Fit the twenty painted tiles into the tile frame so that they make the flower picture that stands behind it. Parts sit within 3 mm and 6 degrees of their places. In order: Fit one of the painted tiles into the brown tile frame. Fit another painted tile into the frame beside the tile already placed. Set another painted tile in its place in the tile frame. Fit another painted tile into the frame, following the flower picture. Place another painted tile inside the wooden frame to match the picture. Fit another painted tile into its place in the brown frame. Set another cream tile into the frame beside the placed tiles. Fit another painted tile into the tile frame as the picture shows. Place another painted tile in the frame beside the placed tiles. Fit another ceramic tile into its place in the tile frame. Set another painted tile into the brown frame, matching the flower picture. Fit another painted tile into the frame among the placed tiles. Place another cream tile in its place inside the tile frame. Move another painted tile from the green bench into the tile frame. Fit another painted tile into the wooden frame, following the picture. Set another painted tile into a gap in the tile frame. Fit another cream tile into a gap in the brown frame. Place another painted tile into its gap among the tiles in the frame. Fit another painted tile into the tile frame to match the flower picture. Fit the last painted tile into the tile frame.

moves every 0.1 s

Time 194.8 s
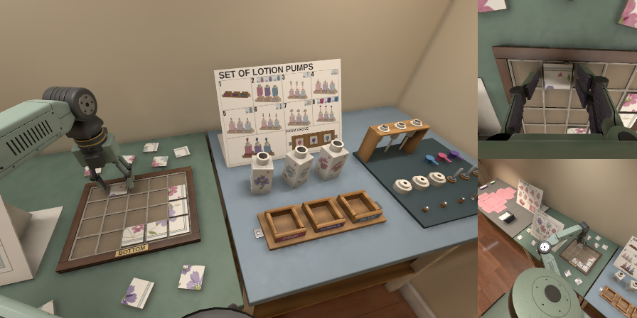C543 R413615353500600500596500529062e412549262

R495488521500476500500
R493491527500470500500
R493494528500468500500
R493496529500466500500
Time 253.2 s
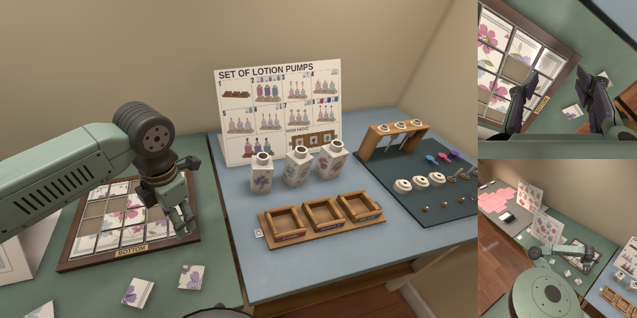C543 R466608318500600500569500428062e409554247

R527499504500519499500
R518499502500512500500
R508499501500505500500
hold
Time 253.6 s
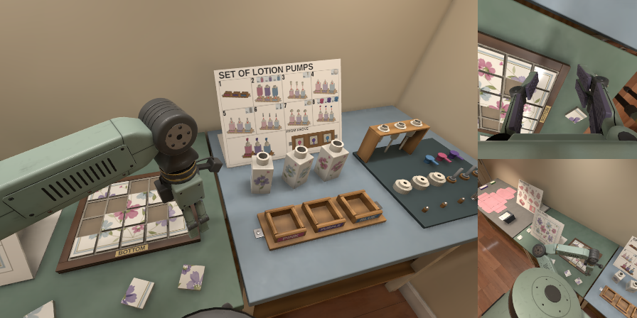C543 R473607319499600500557501418062e409554255

R500500500500500499500
hold
hold
B499503500
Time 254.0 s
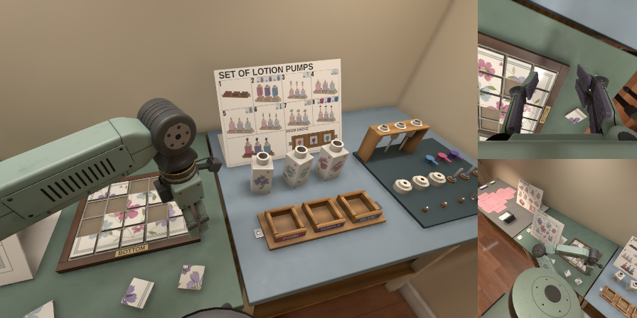C543 R473607319500600500557500418062e409554255

B497507500
R499500500 B495513500
B493518501
B490524501
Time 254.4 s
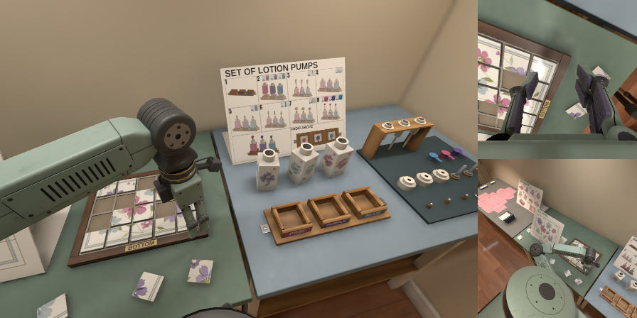C543 R473607319500600500557500418062e410554256

B488528501
B487532501
B486535501
B485539501
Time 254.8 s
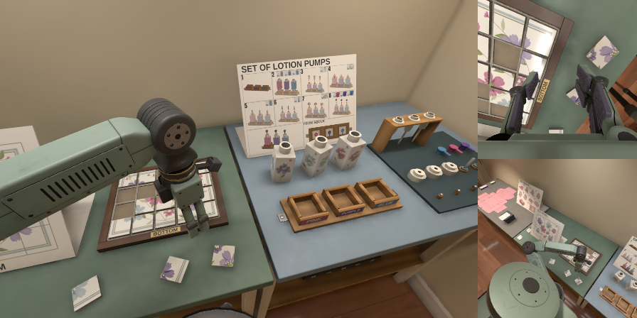C543 R473607319500600500557500418062e411554256

B484541501
B483541501
B483542501
B482543501
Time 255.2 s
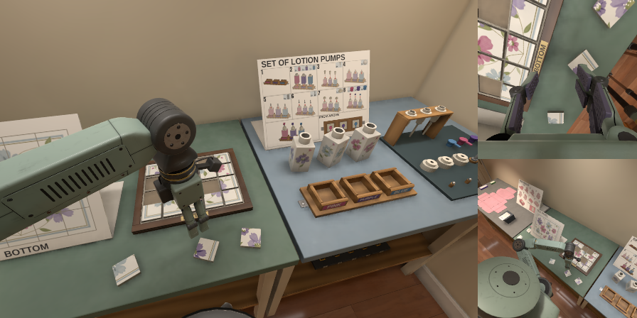C543 R473607319500600500557500418062e411554256

B483543502
B483541502
B484539501
B486536501
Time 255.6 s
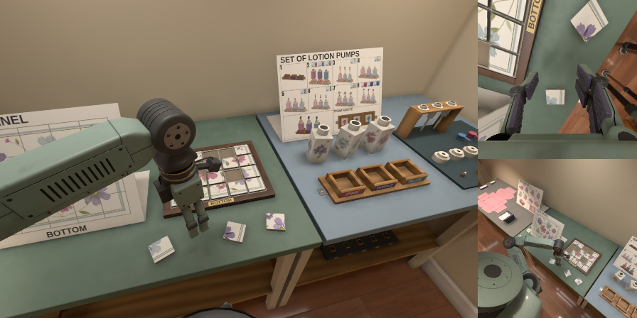C543 R473607319500600500557500418062e411554256

B487534501
B488529501
B490525500
B492521500
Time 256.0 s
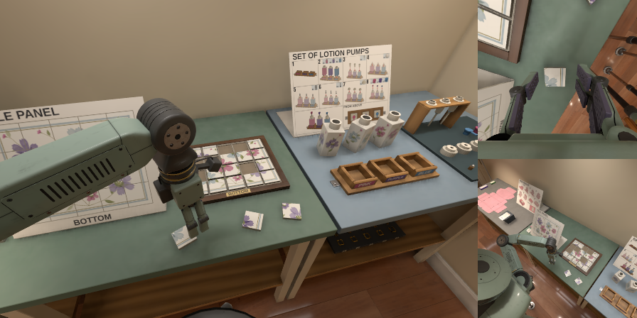C543 R473607319500600500557500418062e410555256

B494515501
B496510501
hold
hold
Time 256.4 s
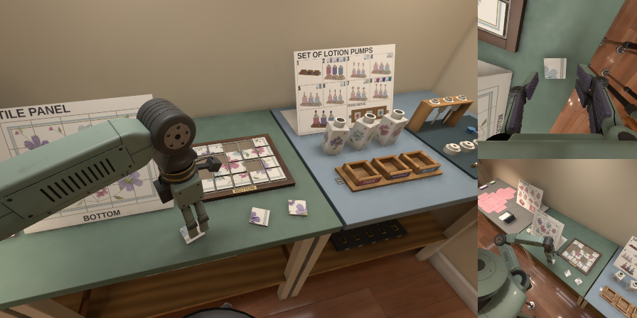C543 R473607319500600500557500418062e409554255

hold
hold
hold
R498506500
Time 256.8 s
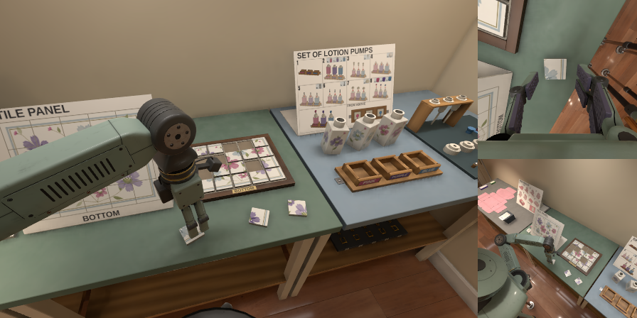C543 R473608319500600500557500418062e409554255

R497513500
R496519500
R496522500
R497522500
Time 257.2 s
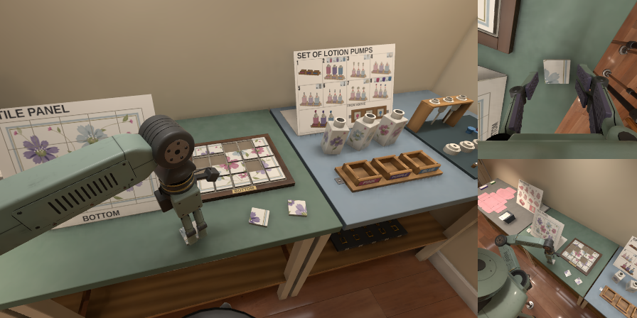C543 R471616319500600500557500418062e408558254

R498518500
R499511500
R500506500500500500482
hold
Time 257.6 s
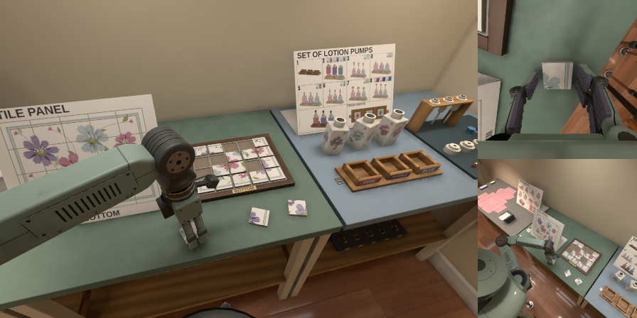C543 R471620319500600500557500418060e408561254

R500501500
hold
hold
hold
R500499500
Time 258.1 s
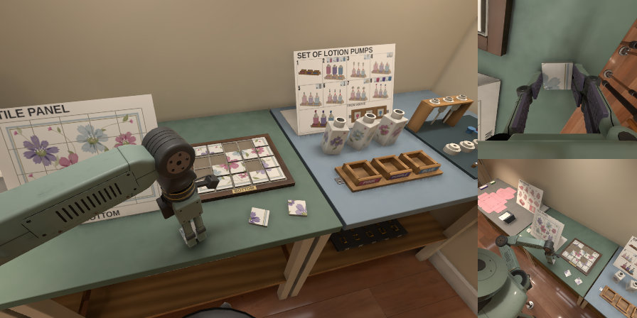C543 R471620319500600500557500418047e408561254

R501493503500497500500
R502487507500493500500
R504484516500484500500
R507484525500475500500
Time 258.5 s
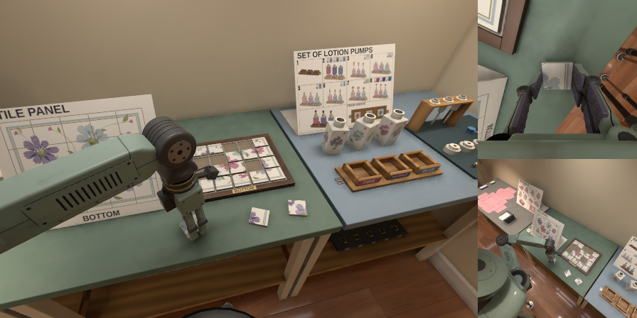C543 R472616322500600500566500425047e409557257

R509486532500468500500
R510489536500465500500
R510492537500464500500
R510493538501463500500e515487532
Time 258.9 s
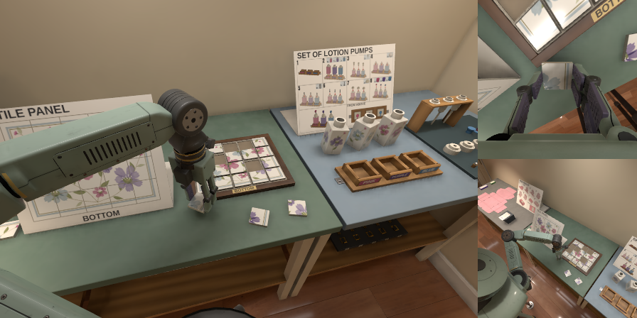C543 R476611337500600499594500466047e415548271

R510495538501463500500e512501533
R510496537501463500500e513504533
R510498537500463500500
R510498536500464500500e516500530
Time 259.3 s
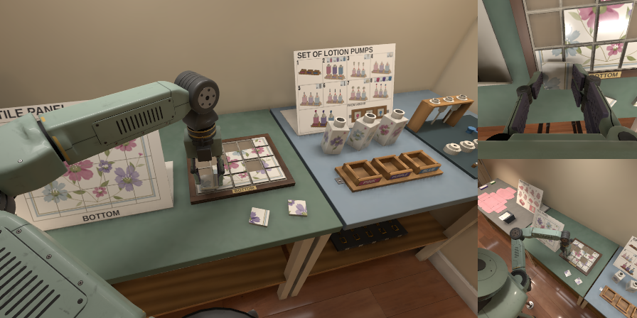C543 R480609353501600500598500520047e421547285

R510499537501463501500e516508532
R510500537501463501500
R510500537500463500500
R510500537501463500500
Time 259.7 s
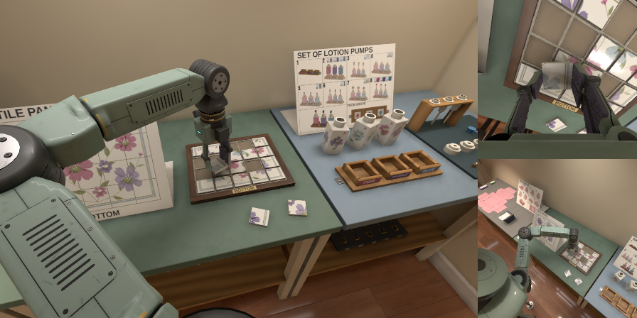C543 R484609369500600499573500569047e429549298

R510502537501463500500
R510502537501463500500
R510503537501464500500
R510504536501464500500
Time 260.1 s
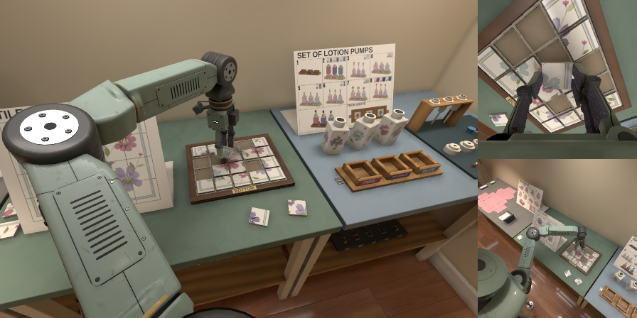C543 R489610385500600500527500596047e440548309

R509506534500466500500
R508507530500470500500
R506508522501478501500
R503508514501486501500
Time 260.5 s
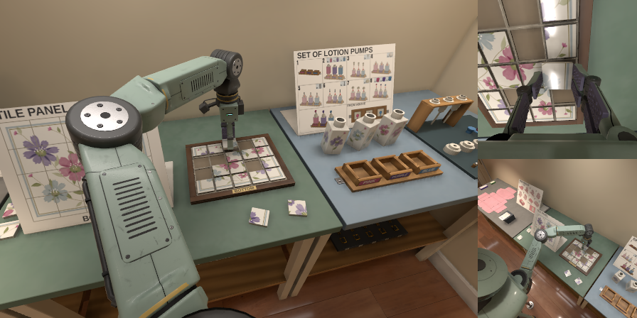C543 R492612398500600500483500599047e451550318

R501504506501493500500
R500501502
R500500500
hold
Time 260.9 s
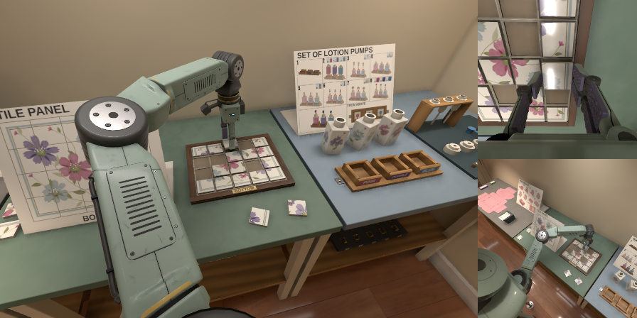C543 R493614400500600501477499597047e452551319

hold
hold
R500503500
R499506500499501500500
R500507500
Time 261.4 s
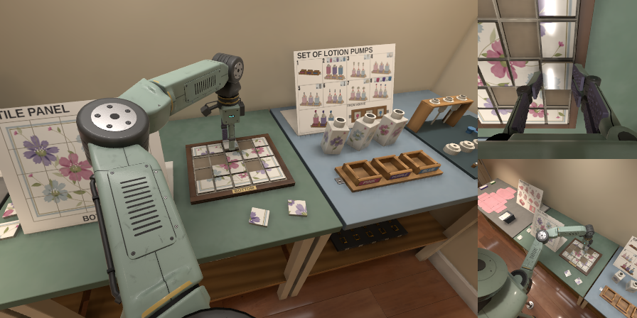C543 R492615399500600500478500598047e452551319

R500506500500500500500
R500504500
R499502500500500500510
R500501500500500500507
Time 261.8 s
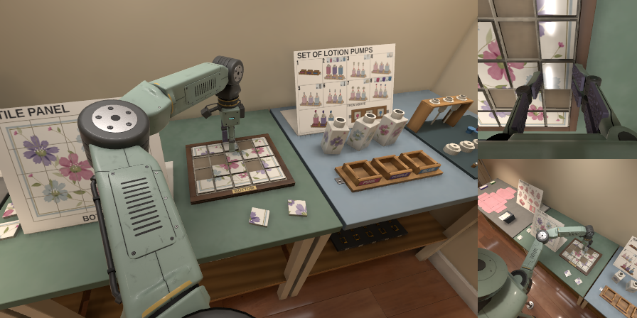C543 R492617400500600500478500598051e452552319

hold
hold
R499498499500500500507
R498494494500501500500
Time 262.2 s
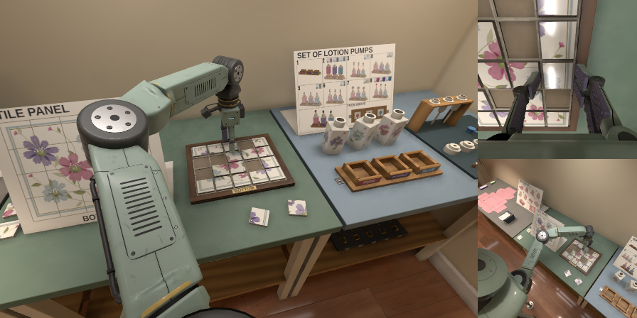C543 R492616399500600500478500598057e452552319

R497488486500503500500
R494484470500507500500
R490483455500510500500e466487469
R485483446500512500500e458498463
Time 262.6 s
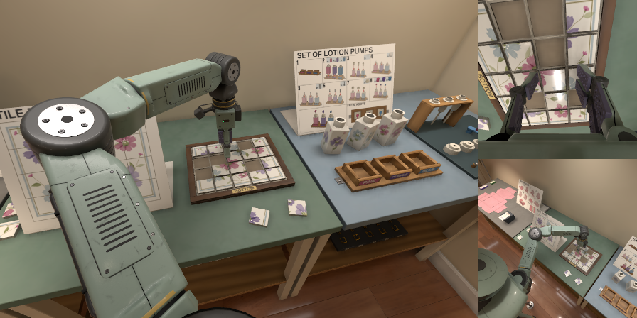C543 R489610385500600501489499599062e442547310

R481483442499514500500e458498458
R477482440499515500500e461494453
R473481441499516500500e462505453
R469480444499516500500e465510451
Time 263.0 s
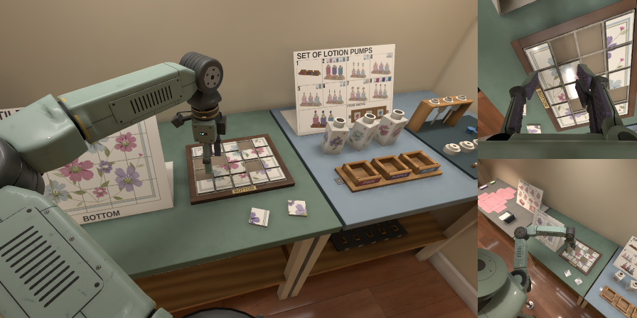C543 R479602359500600502512499599062e425547291

R464481447498516499500e470508448
R460481450498516500500
R457481453499516500500e480499442
R453483457499516500500e484502442
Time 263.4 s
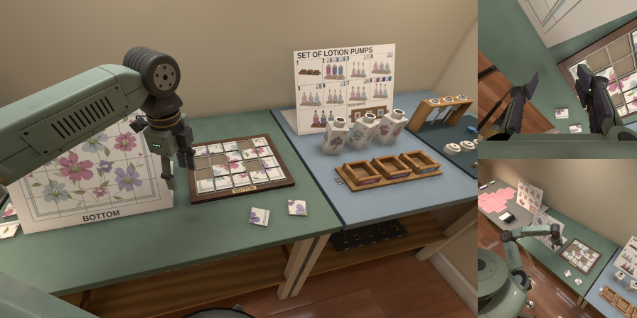C543 R462594339500600501534499594062e414549267

R448484459499515500500
R444487463499515500500e494502443
R441489466499514500500e498500446
R441492470499513500500e501501454
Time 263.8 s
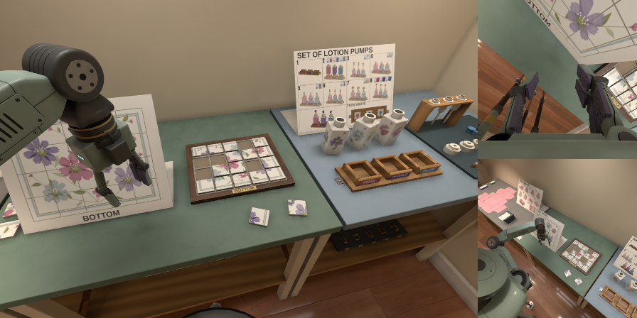C543 R438589323500600501553499585062e410550242

R439495474499513500500e505496459
R436498477499513501500e507494465
R435500479500512501500e504502474
R436504482500511500500e504499482
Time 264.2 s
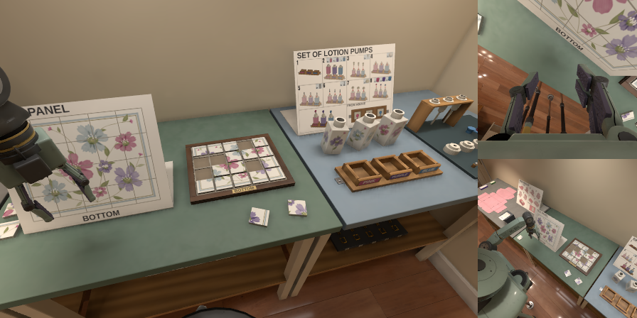C543 R411588314501600501568499573062e412550227

R434506485500511501500e503499489
R434509489500511501500e499505498
R434512492500510501500e494513507
R434515496500510501500e493512514
